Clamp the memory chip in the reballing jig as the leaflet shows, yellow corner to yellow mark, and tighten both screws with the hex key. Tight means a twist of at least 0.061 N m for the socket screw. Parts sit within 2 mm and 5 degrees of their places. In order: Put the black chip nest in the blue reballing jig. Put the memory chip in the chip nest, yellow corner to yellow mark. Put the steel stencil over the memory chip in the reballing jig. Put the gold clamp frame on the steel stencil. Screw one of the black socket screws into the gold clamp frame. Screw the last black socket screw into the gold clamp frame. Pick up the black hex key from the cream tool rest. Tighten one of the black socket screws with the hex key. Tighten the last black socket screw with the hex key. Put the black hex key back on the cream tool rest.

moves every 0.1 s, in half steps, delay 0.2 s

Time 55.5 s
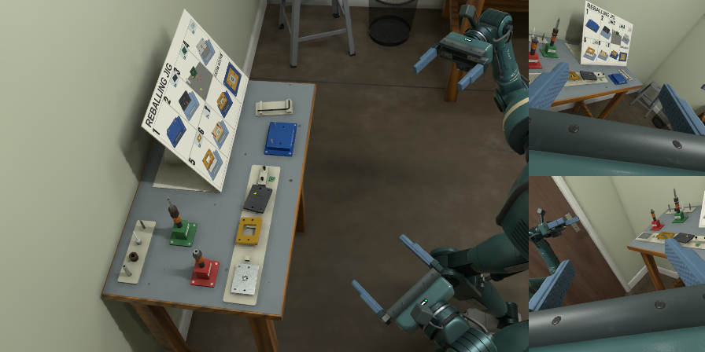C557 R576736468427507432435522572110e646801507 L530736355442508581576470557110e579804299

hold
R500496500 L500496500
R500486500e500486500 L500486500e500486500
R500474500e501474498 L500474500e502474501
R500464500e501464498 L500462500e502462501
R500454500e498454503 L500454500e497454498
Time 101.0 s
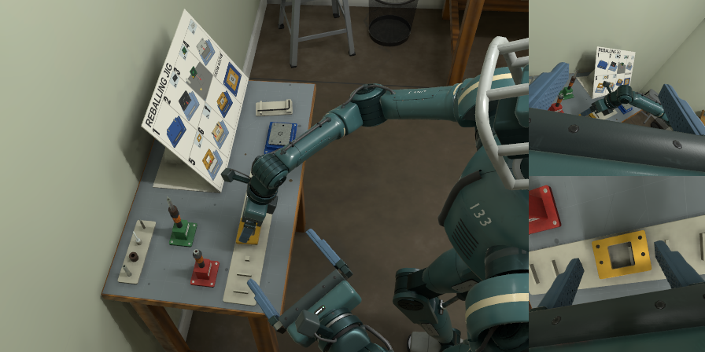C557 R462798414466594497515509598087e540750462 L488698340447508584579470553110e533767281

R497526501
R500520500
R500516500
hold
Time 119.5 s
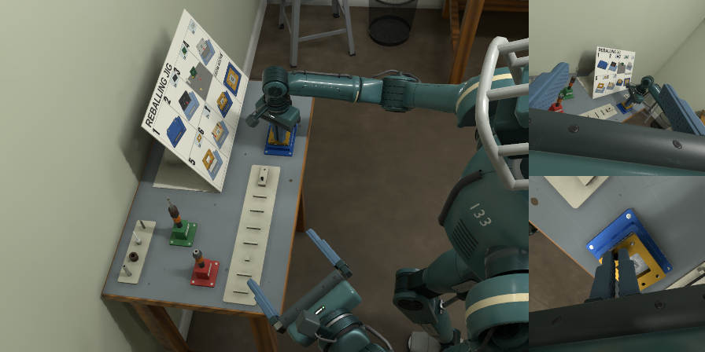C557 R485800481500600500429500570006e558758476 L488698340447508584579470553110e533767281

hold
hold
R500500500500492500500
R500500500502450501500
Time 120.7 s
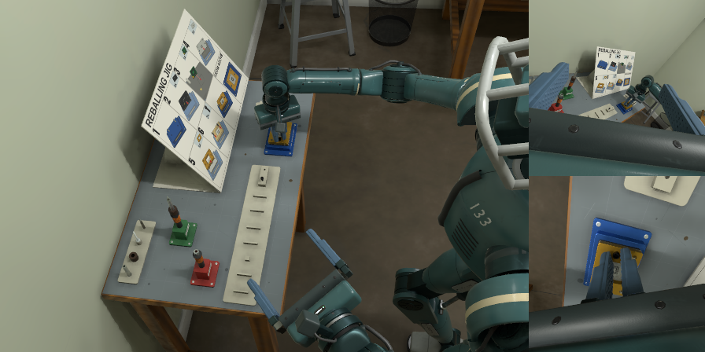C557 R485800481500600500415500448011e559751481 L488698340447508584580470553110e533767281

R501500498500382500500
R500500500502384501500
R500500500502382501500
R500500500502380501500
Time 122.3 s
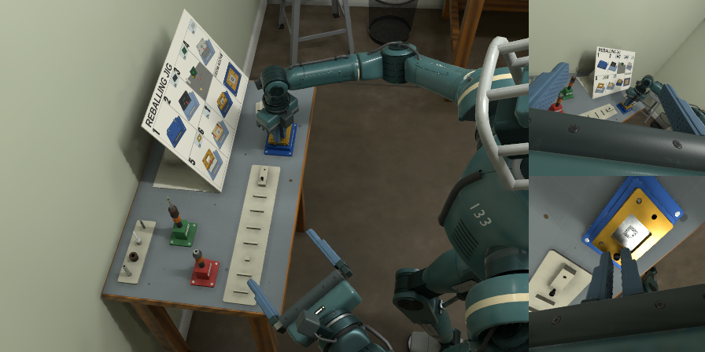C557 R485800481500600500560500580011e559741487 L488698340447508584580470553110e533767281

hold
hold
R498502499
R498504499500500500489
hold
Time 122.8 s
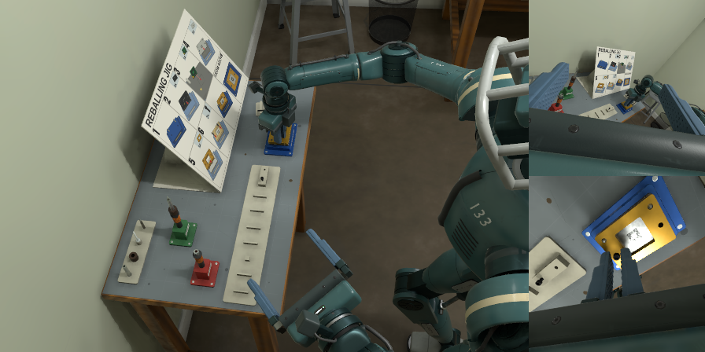C557 R485800481500600500556500583011e559741487 L488698340447508584579470553110e533767281

hold
hold
R501500498500508500500
R501500498500550500500
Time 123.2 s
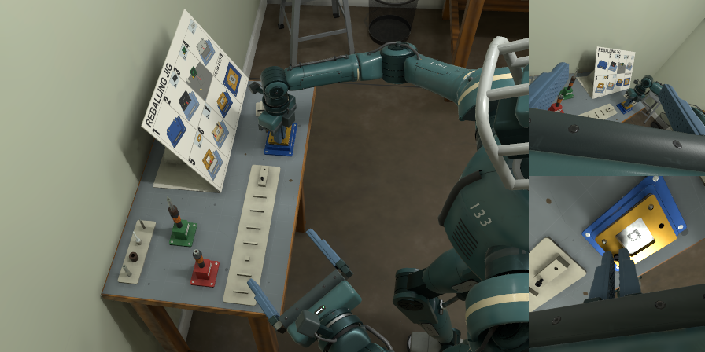C557 R484801481500600500556500583007e559742487 L488698340447508584580470553110e533767281

R501500498500594500500e500502500
R500500500498614499500
R500500500498616499500
R498500499498616499500
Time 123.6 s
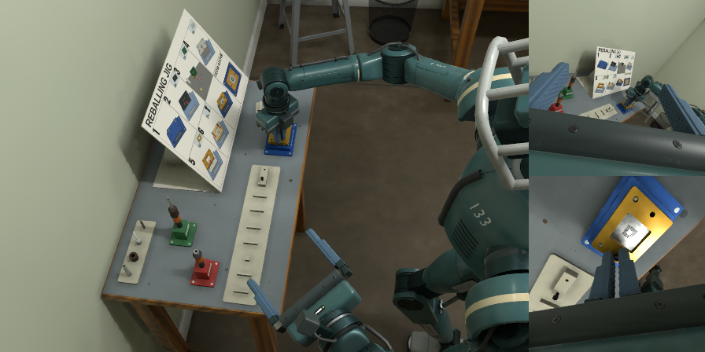C557 R484800481500600501588500547006e559742487 L488698340447508584580470553110e533767281

R498500499498620499500
R498500499498618499500
R500500500500618500500
R500500500500618500500
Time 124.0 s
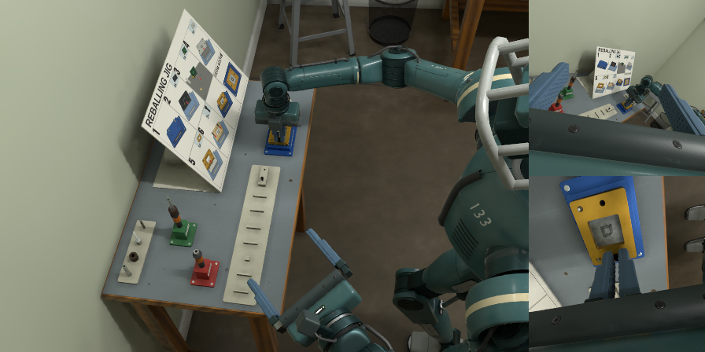C557 R485800481501600500592499461006e559745485 L488698340447508584580470553110e533767281

R500500500498618499500
R498500499497618501500e501508496
R498500499497616501500
R500500500498618499500
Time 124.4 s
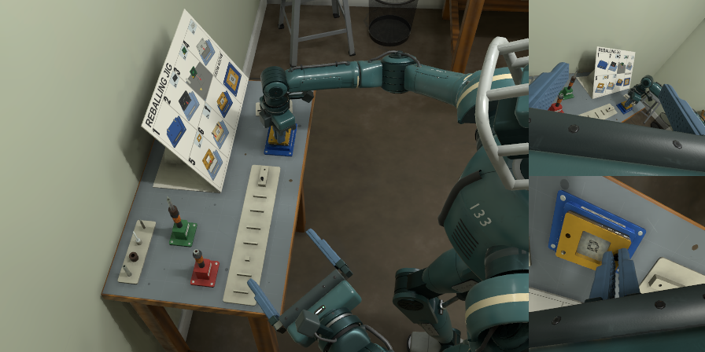C557 R485801481501600500526500403006e559748484 L488698340447508584579470553110e533767281

R500500500498620499500
R500500500500616500500
R500500500500618500500
R500500500498618499500
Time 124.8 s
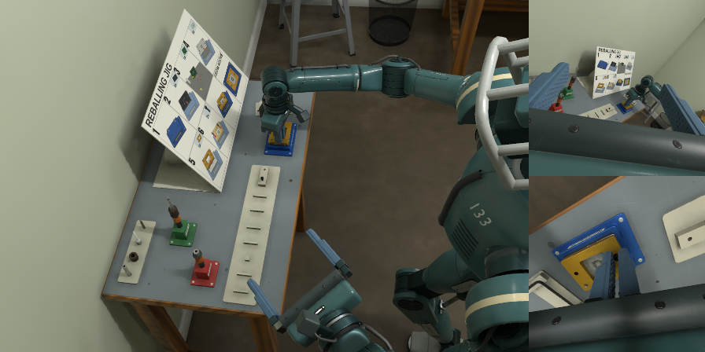C557 R485801481500600500441500419006e559751482 L488698340447508584579470553110e533767281

R500500500497618501500e498512492
R499500502497618501500
R499500502500618500500
R499500502500618500500
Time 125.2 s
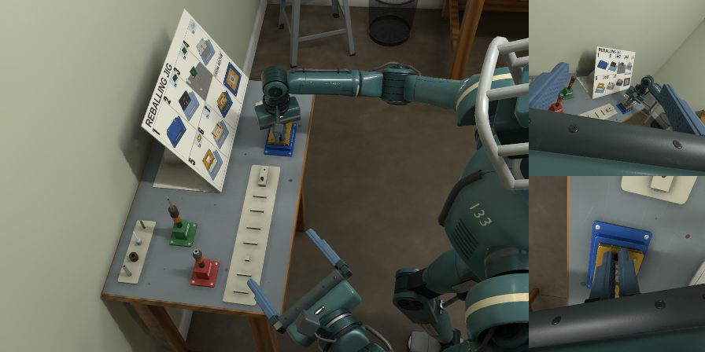C557 R485801481500600499401500485006e559754480 L488698340447508584579470553110e533767281

R499500502500610500500
R499500502500566500500
R499500502500522500514
R499500502500504500505
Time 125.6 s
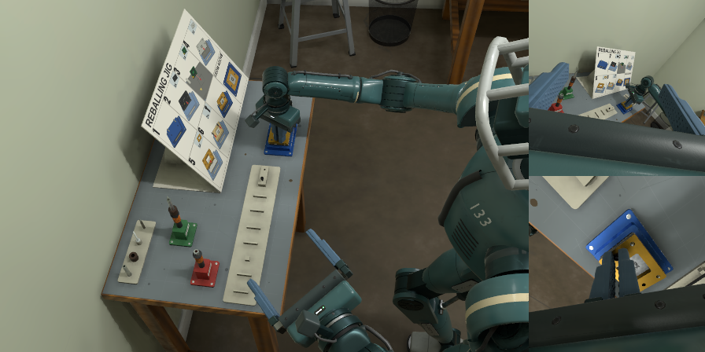C557 R485801481500600500425500566006e559758476 L488698340447508584579470553110e533767281

hold
hold
R501502498500490500500
R501502498500450500500
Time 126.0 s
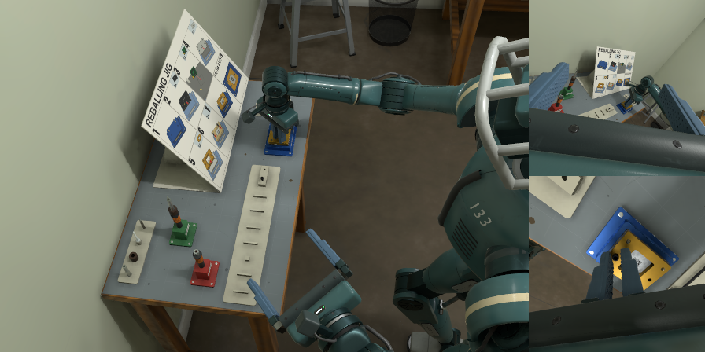C557 R484801481500600500432500574011e558758476 L488698340447508584579470553110e533767281

R500500500502406501500
R499498502502384501500e504478522
R500500500500382500500
R500500500500384500500
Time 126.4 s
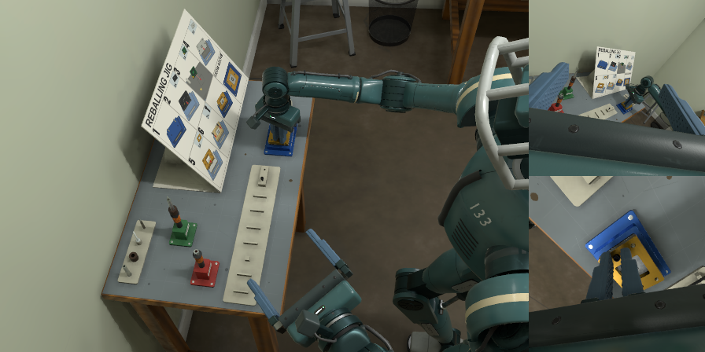C557 R484801481499600500406499533011e559755479 L488698340447508584580470553110e533767281

R500500500502382501500
R500500500502382501500
R500500500500382500500
R500500500500382500500
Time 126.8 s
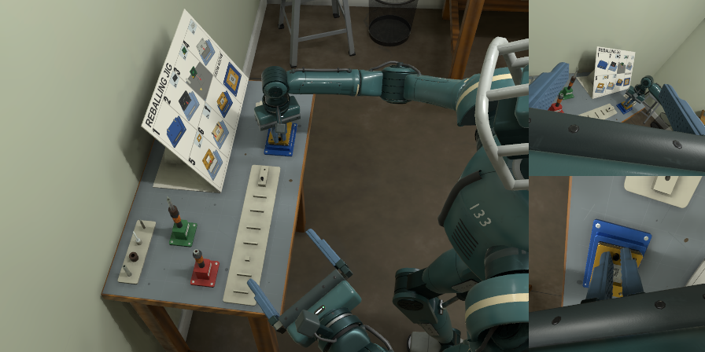C557 R485801481500600500415500448011e559752481 L488698340447508584579470553110e533767281

R500500500502384501500
R500498500502382501500e499480512
R500500500500382500500
R500500500500382500500
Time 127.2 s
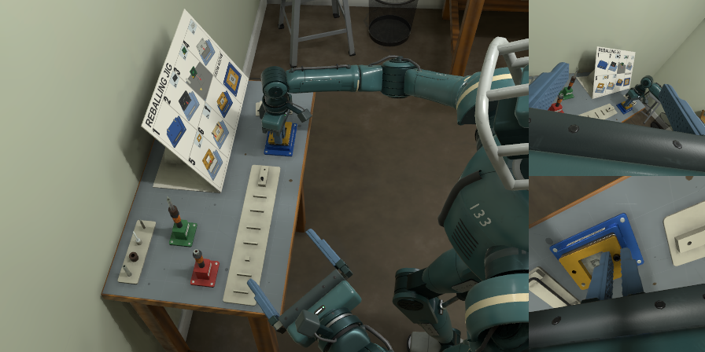C557 R484801481500600500488500401011e559748484 L488698340447508584579470553110e533767281

R500500500502380501500
R500500500502382501500
R500500500502382501500
R500500500502384501500
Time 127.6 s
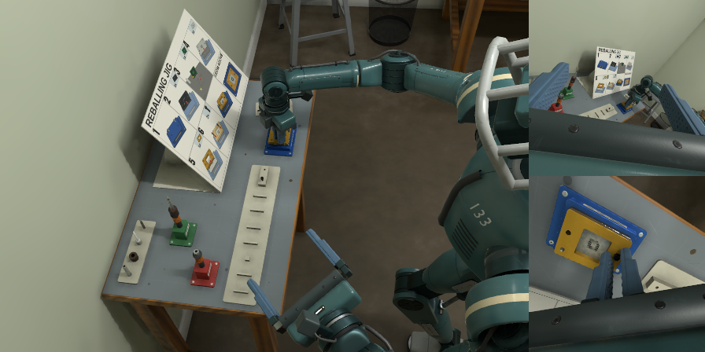C557 R484801481500600500571500429011e559745485 L488698340447508584579470553110e533767281

R500500500502382501500
R501500498500382500500
R499500497500380500500e500484507
R500500500502380501500
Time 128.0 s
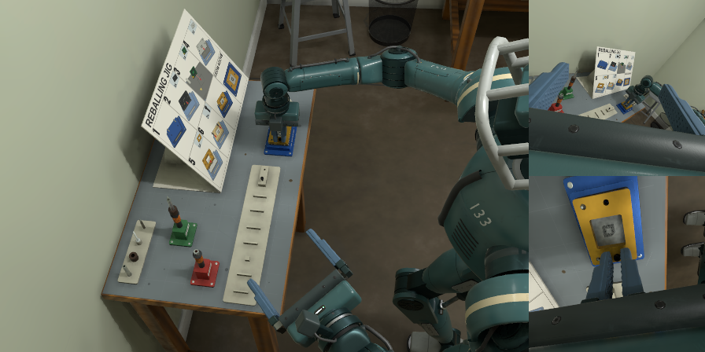C557 R484801481500600501600500499011e559744486 L488698340447508584579470553110e533767281

R500498500502390501500
R500500500500432500500
R500500500500476500500
hold
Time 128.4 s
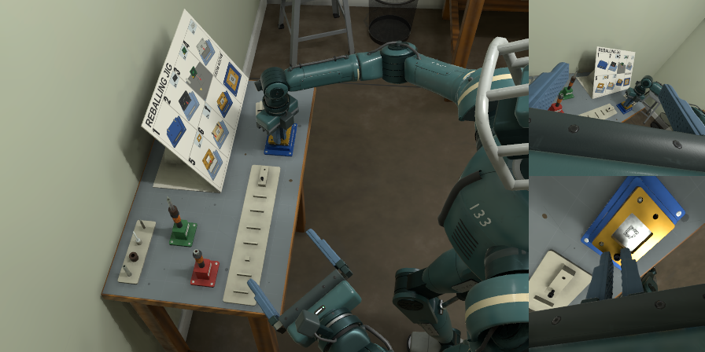C557 R484801481500600501564499577011e559741487 L488698340447508584579470553110e533767281

hold
R500500500500502500489
hold
hold
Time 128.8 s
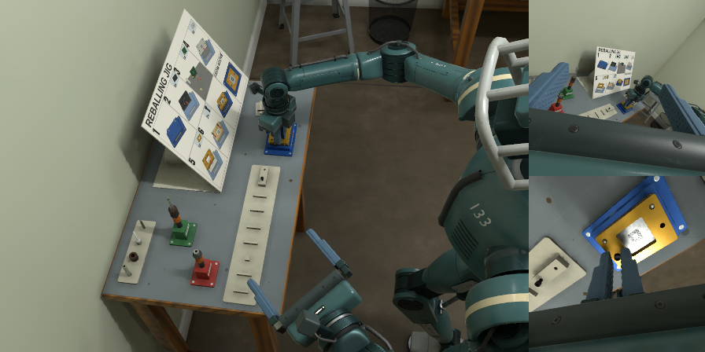C557 R484801481500600501556499583011e559741487 L488698340447508584579470553110e533767281

hold
R498500499500508500500
R498500499498550499500
R498500499497594501500
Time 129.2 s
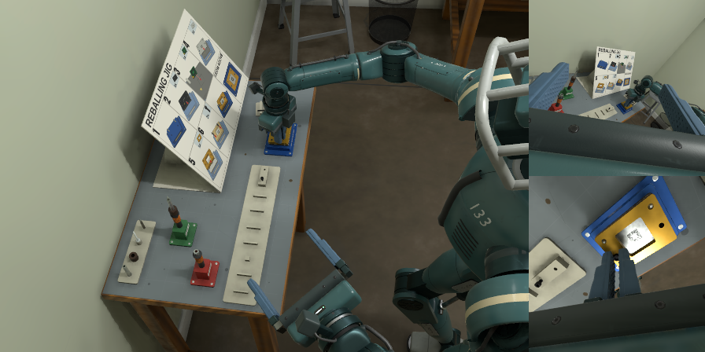C557 R485801481500600501557499582007e559741487 L488698340447508584580470553110e533767281

R498500499499612502500
R498500499500616500500
R498500499498618499500
R498500499498620499500e498504496
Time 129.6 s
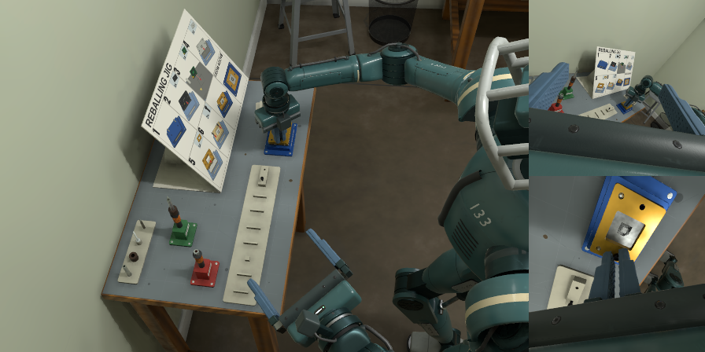C557 R485801481500600500593500537007e559743486 L488698340447508584579470553110e533767281

R498500499498618499500
R500500500498618499500
R500500500498616499500
R500500500498618499500
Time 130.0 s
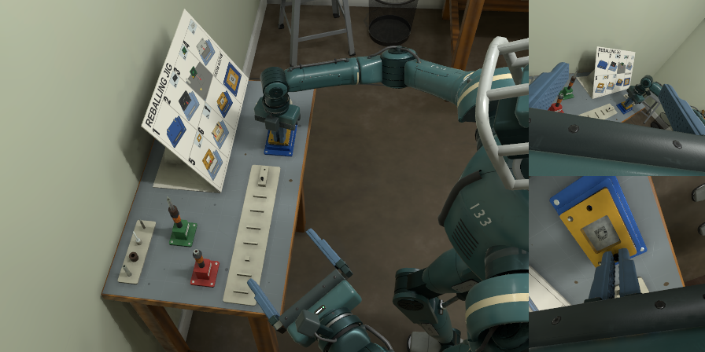C557 R484801481501600500587500450007e559744485 L488698340447508584579470553110e533767281

R498500499498620499500
R500500500498618499500
R500500500500618500500
R500500500500616500500
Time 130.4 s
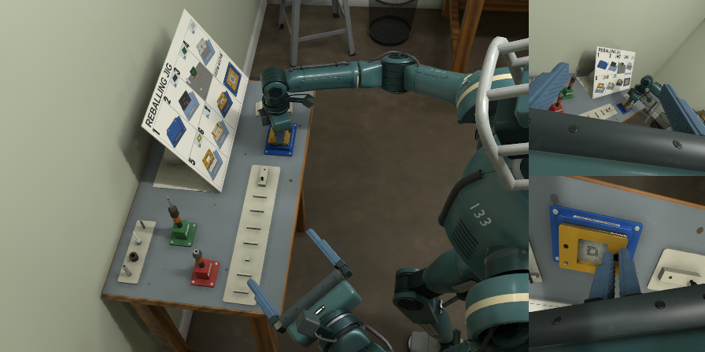C557 R484801481501600500515500401007e559748484 L488698340447508584579470553110e533767281

R500500500497616501500
R500500500497618501500e500512493
R500500500498618499500
R500500500500618500500
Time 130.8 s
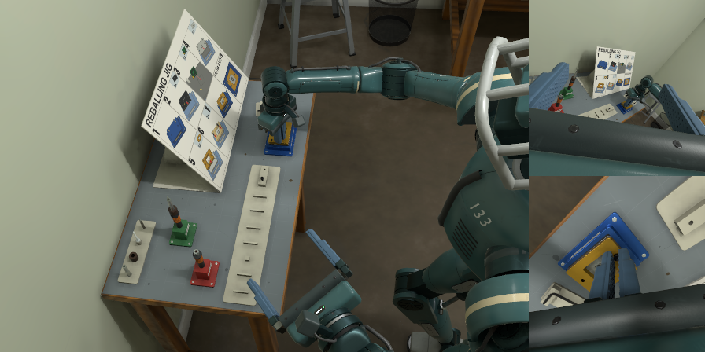C557 R485801481500600499425499434007e559752481 L488698340447508584579470553110e533767281

R500500500500618500500
R498500499498616499500
R498500499498618499500e497514486
R498500499500610500500
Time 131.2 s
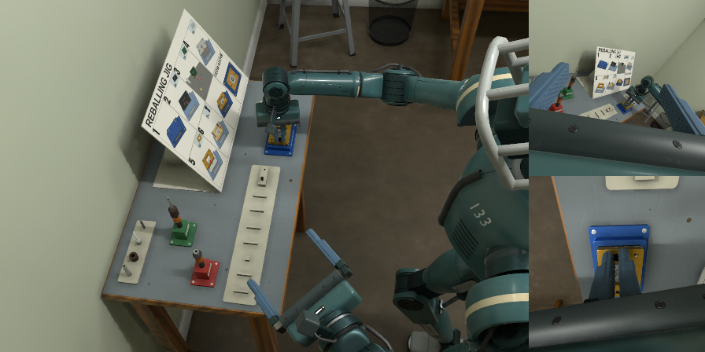C557 R485801481500600500400500507007e559755479 L488698340447508584579470553110e533767281

R500500500499568502500
R500500500499524502514
R498500499500502500504
hold
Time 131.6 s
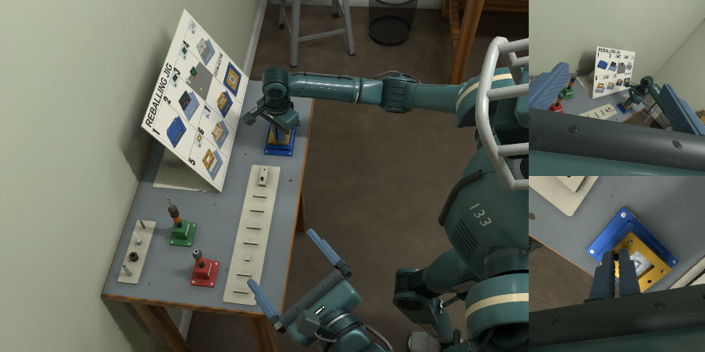C557 R485801481499600500432500573007e559758476 L488698340447508584579470553110e533767281

hold
R501500503500492500500
R501500503500450500500
R500500500500406500500
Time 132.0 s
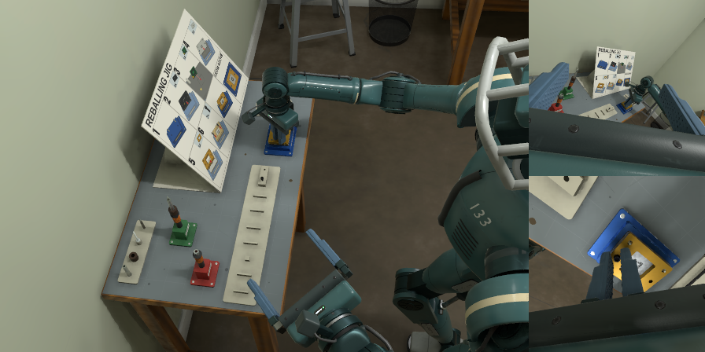C557 R484801481499600500431500573011e559758476 L488698340447508584579470553110e533767281

R500500500502388501500
R500500500502384501500
R500500500500380500500
R500500500500382500500
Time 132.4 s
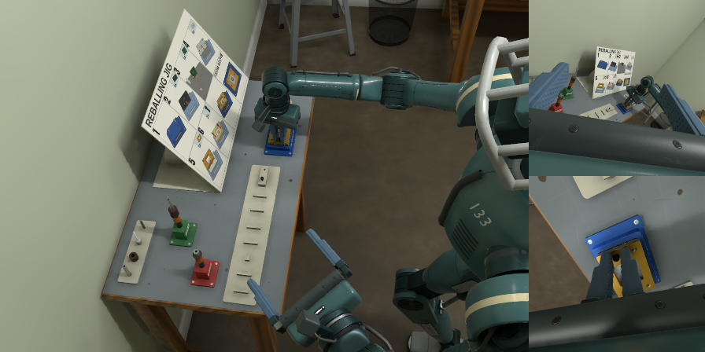C557 R485801481500600500401500512011e559754479 L488698340447508584579470553110e533767281

R500500500502384501500e501478516
R498500499502382501500
R500500500500382500500
R500500500500384500500
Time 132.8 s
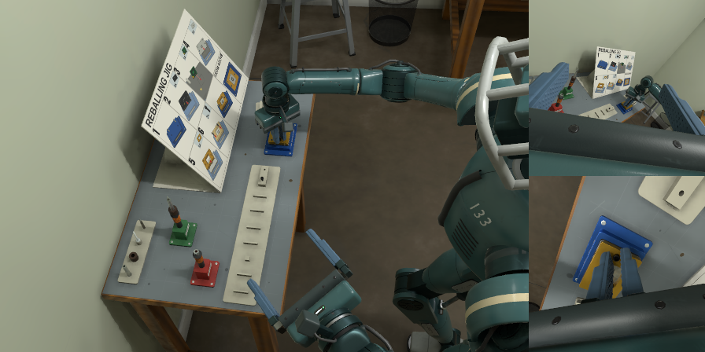C557 R484801481500600500429500429011e559750482 L488698340447508584579470553110e533767281

R500500500502382501500
R500500500502382501500
R500500500500382500500
R500500500500382500500
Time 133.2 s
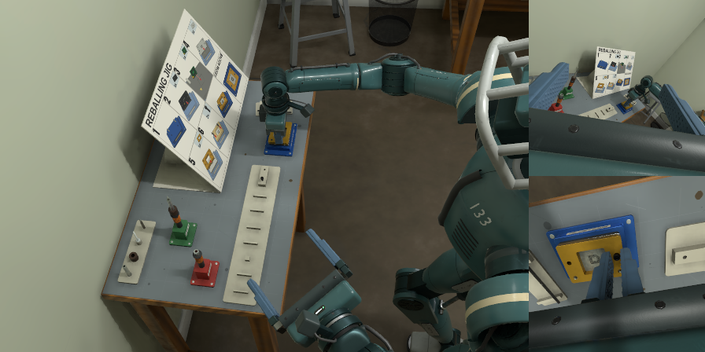C557 R484801481500600500510500401011e559747484 L488698340447508584579470553110e533767281

R501500498502382501500
R500498500502382501500
R500500500502380501500
R500502500500382500500e502484508
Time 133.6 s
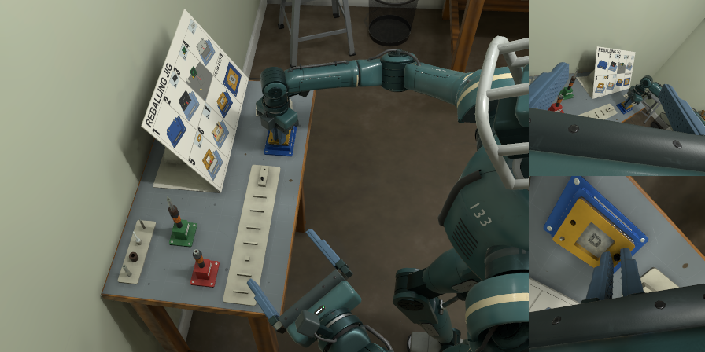C557 R484801481500600500585500447011e559745485 L488698340447508584579470553110e533767281

R500500500500382500500
R500498500502384501500
R500500500501382503500
R500500500500390500500
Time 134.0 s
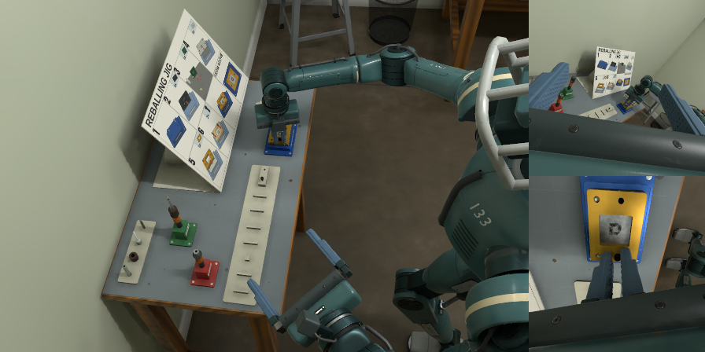C557 R484801481501600500598499522011e559743486 L488698340447508584580470553110e533767281

R500500500500434500500
R501500498500478500500
R500500500500496500500
R500500500
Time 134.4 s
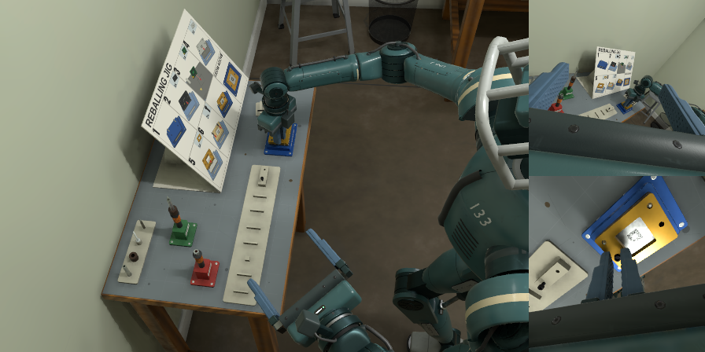C557 R484801481500600500558500582011e559741487 L488698340447508584579470553110e533767281

hold
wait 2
R502498501500500500489
hold
hold
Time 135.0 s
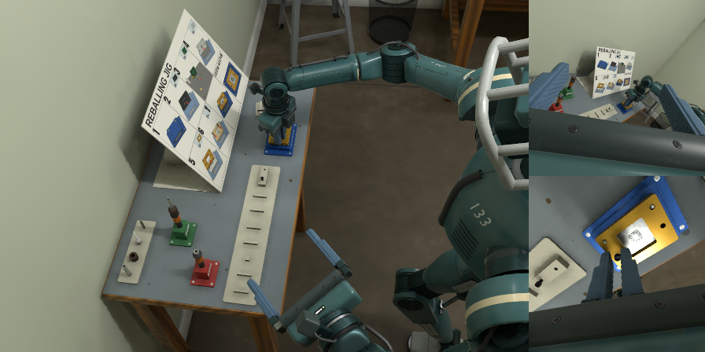C557 R484801481500600500556500583010e559741487 L488698340447508584579470553110e533767281

hold
R500498500500508500500
R500498500500550500500
R500498500500594500500
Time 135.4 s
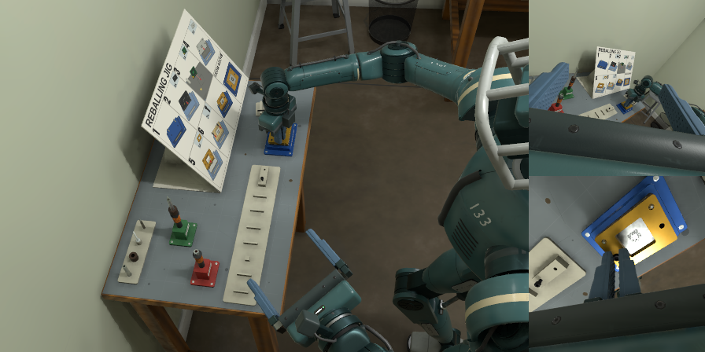C557 R485801481500600500557500582007e559741487 L488698340447508584579470553110e533767281

R500498500500614500500
R500498500498616499500e499504497
R500498500498616499500
R500498500498618499500
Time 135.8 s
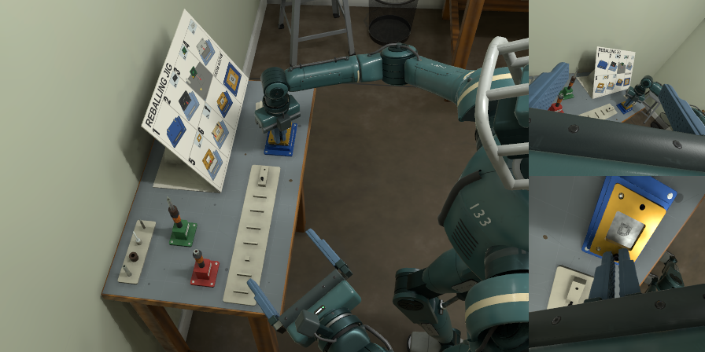C557 R485801481500600501596500527007e559743486 L488698340447508584579470553110e533767281

R500498500498618499500
R500498500498618499500
R500498500498620499500
R500498500498618499500
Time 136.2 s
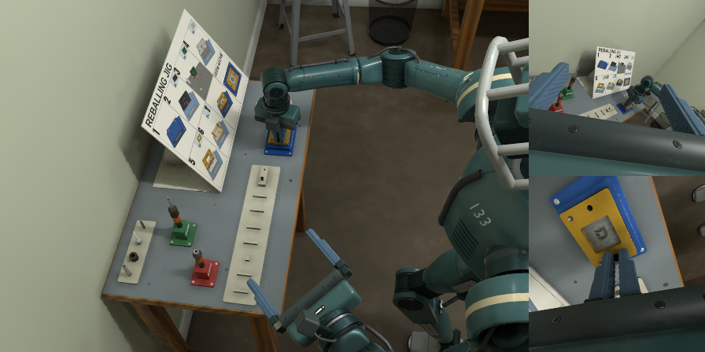C557 R485801481500600500581500441007e559746485 L488698340447508584579470553110e533767281

R500498500498616499500
R500500500498616499500e501508496
R500500500498618499500
R500500500498618499500
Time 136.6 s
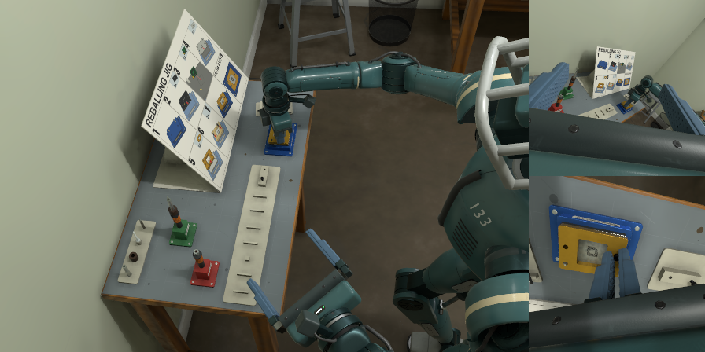C557 R484801481500600499504499400007e559748484 L488698340447508584579470553110e533767281

R500500500498618499500
R500500500498618499500
R500500500498618499500
R500500500498618499500
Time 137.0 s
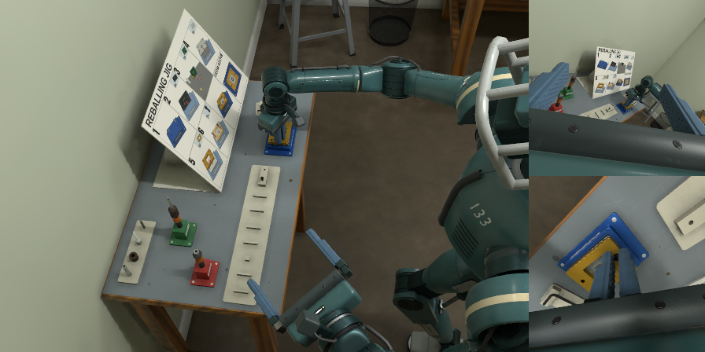C557 R485801481500600499432500427007e559751482 L488698340447508584579470553110e533767281

R500500500500618500500e501512491
R499500502500618500500
R499500502498616499500
R499500502498610499500
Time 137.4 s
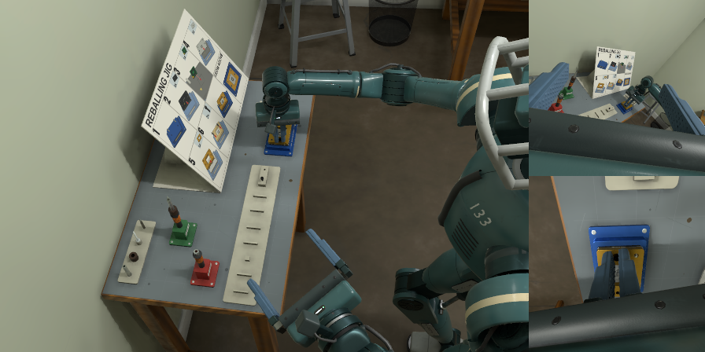C557 R485801481500600500400500508007e559754479 L488698340447508584579470553110e533767281

R499500502500568500500
R499500502502524501514
R499500502502504501504
hold
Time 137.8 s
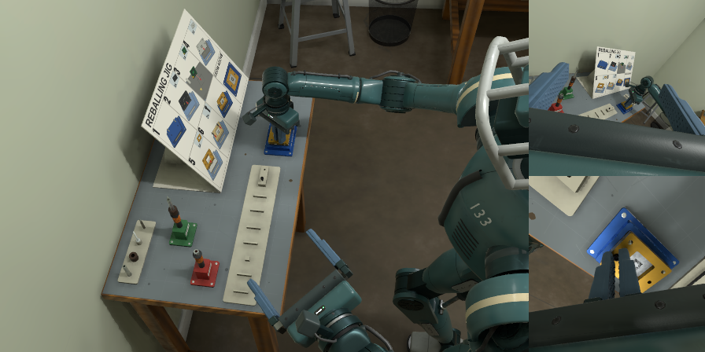C557 R485801481500600500431500572007e559757476 L488698340447508584579470553110e533767281

hold
R500500500500492500500
R500500500500450500500
R500500500500406500500
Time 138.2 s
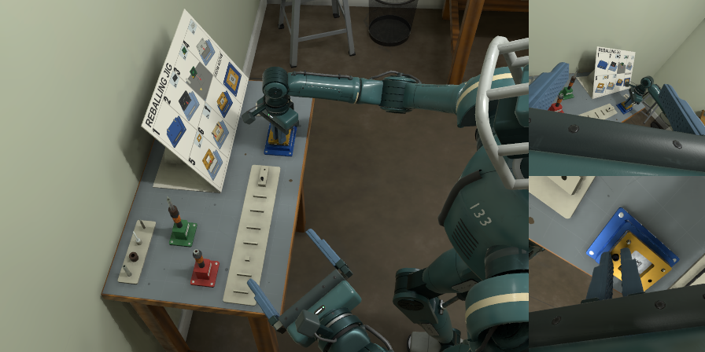C557 R485801481499600500432499573011e559757476 L488698340447508584579470553110e533767281

R500498500502384501500
R500498500502382501500
R500500500500382500500e502478518
R500500500500382500500
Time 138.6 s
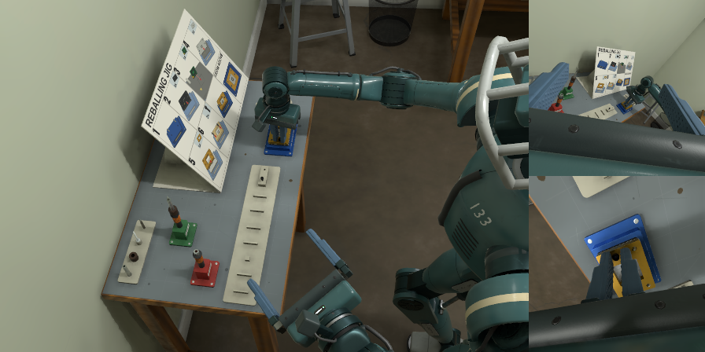C557 R484801481499600500401499512011e559754479 L488698340447508584580470553110e533767281

R500500500502382501500
R500500500502382501500
R500500500500382500500
R500500500500382500500
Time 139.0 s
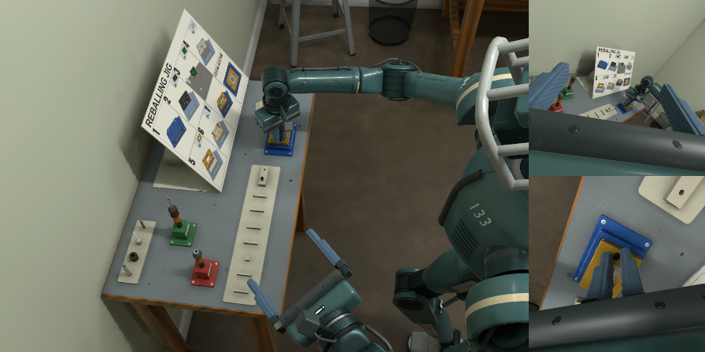C557 R484801481500600500429500430011e559750482 L488698340447508584579470553110e533767281

R500500500502382501500
R501500498502380501500
R499500497502382501500
R498500499502382501500e499482509
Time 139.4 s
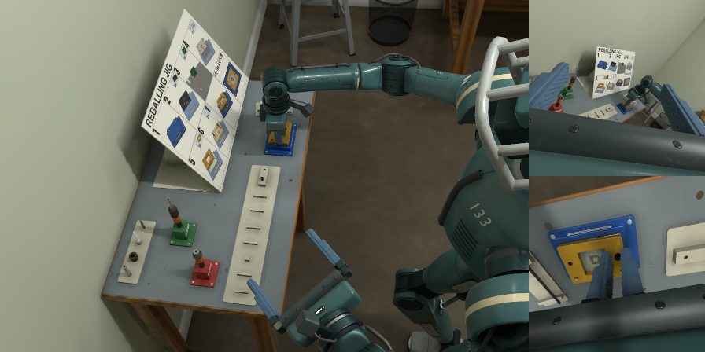C557 R485801481500600500511500401011e559748484 L488698340447508584579470553110e533767281

R500500500500382500500
R502498501500382500500
R500500500502384501500
R498500499502382501500
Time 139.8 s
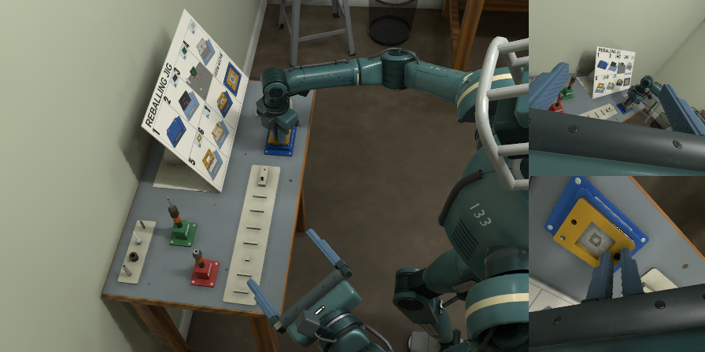C557 R484801481501600500584499446011e559744486 L488698340447508584579470553110e533767281

R500500500502380501500
R502500501502382501500
R500500500502384501500
R500500500500392500500
